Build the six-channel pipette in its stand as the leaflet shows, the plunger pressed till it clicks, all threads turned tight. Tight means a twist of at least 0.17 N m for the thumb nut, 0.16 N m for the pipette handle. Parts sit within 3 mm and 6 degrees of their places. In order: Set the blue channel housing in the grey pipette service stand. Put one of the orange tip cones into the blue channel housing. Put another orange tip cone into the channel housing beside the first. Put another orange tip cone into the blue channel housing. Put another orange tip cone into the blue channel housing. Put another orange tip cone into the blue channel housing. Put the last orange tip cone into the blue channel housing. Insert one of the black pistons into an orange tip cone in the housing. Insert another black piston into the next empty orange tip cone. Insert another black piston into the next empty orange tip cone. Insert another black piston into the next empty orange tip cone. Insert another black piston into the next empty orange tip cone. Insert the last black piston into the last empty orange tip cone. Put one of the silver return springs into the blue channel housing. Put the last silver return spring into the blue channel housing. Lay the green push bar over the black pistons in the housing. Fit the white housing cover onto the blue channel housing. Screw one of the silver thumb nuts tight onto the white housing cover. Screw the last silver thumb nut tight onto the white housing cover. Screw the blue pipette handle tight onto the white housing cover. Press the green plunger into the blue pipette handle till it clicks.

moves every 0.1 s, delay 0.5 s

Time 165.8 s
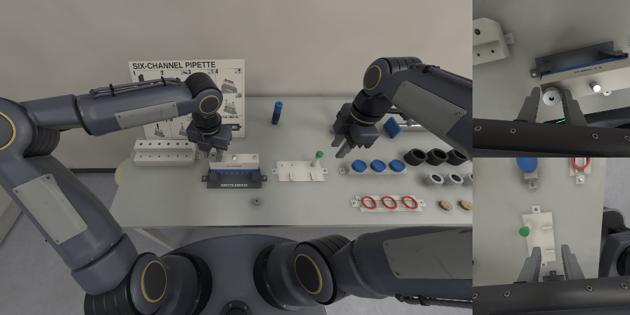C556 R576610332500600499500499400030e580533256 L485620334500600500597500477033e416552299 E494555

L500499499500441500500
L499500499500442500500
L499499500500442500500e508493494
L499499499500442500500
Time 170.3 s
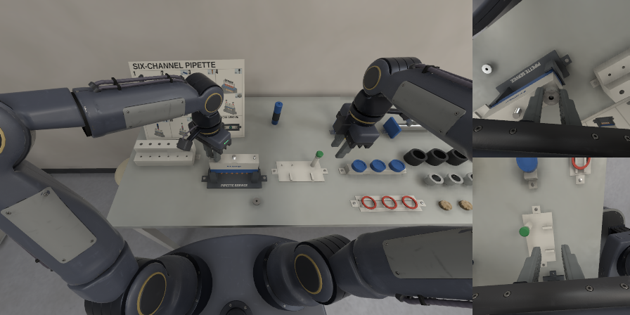C556 R576610332500600500500500400030e580533256 L485620334500600500427500569023e428538286 E494555

L500501499500558500500
L500501499500559500500
L500501499500560500500
L500501499500559500500
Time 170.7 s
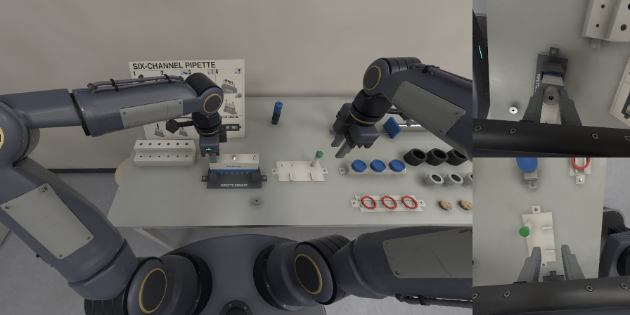C556 R576610332500600500500500400030e580533256 L485621334500600500503500600023e425541289 E494555

L500501500500559500500e489516514
L500501500500559500500
L500501499500555500510
L500501499500536500500
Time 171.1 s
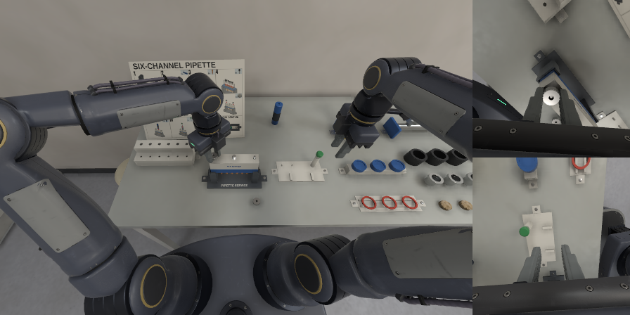C556 R576610332500600500500500400030e580533256 L485621334500600500576500565023e420545293 E494555

hold
L500500499
L500499499500496500500
L500499499500477500500
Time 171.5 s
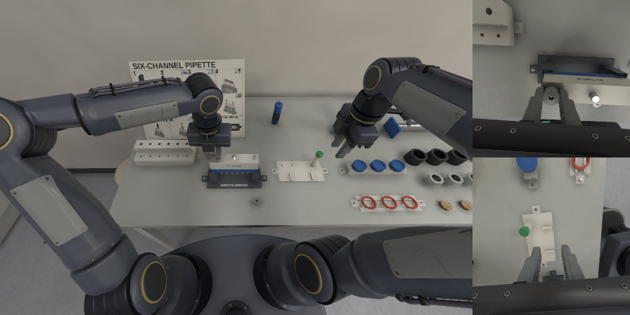C556 R576610332500600500500500400030e580533256 L485620334500600500600500496023e416551298 E494555

L500498499500455500500
L500498499500444500500e508486488
L499499499500441500500
L499500499500441500500
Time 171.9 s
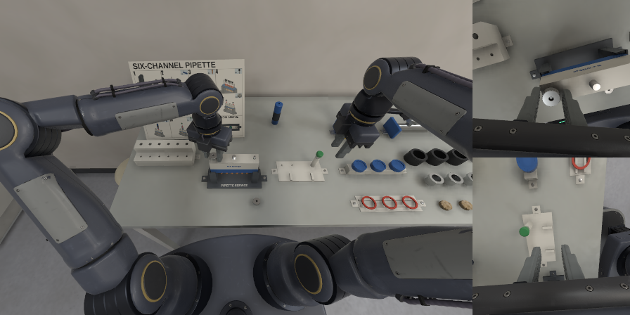C556 R576610332500600500500500400030e580533256 L485621334500600500594500466033e415554300 E494555

L500499499501441500500
L500499499501441500500
L499499499500442500500e508492492
L499499499500443500500
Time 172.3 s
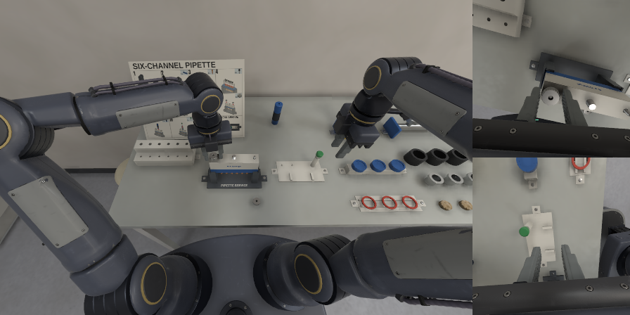C556 R576610332500600500500500400030e580533256 L485621334500600500596500527033e417549297 E494555

L499499500500442500500
L500499499500440500500
L500500499500441500500
L500500499500442500500
